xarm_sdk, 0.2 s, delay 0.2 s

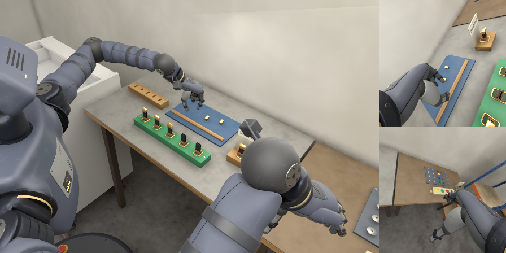R 579 -321 333, 0 0 -100, 100 0 0, 96, tips 15 -12 123, 21 106 124, 4 106 125, -13 107 122, -28 104 102. L 547 322 112, 0 0 -100, -100 -6 0, 16, tips 15 -25 124, 15 -69 125, 6 -43 74, -10 -40 66, -22 -39 60. Base. Camera 313 -547 802, 19 73 -66, 97 -22 3
right.set_servo_cartesian([579.0, -320.6, 333.1, 180.0, 0.0, 90.0])
right.set_gripper_position(850)
right.move_thumb(14.9, -12.0, 123.1)
right.move_index(21.1, 105.7, 124.2)
right.move_middle(3.9, 106.3, 125.3)
right.move_ring(-12.5, 106.7, 121.6)
right.move_little(-28.2, 104.4, 102.2)
left.set_servo_cartesian([547.5, 322.4, 112.5, -180.0, -0.1, -86.5])
left.set_gripper_position(139)
left.move_thumb(15.0, -25.2, 124.1)
left.move_index(14.8, -68.7, 125.3)
left.move_middle(6.2, -42.9, 73.6)
left.move_ring(-9.6, -40.1, 65.9)
left.move_little(-21.5, -38.8, 59.9)
base.move(0.0, 0.0, 0.0)

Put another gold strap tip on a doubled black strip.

right.set_servo_cartesian([579.2, -320.6, 333.1, 180.0, 0.0, 90.0])
left.set_servo_cartesian([600.7, 351.4, 107.1, -179.6, 0.3, -56.5])
left.set_gripper_position(142)
left.move_thumb(15.3, -25.8, 124.1)
left.move_index(14.6, -68.4, 125.3)
left.move_middle(6.1, -43.1, 74.0)
left.move_ring(-9.7, -40.1, 66.1)
left.move_little(-21.4, -38.8, 59.9)
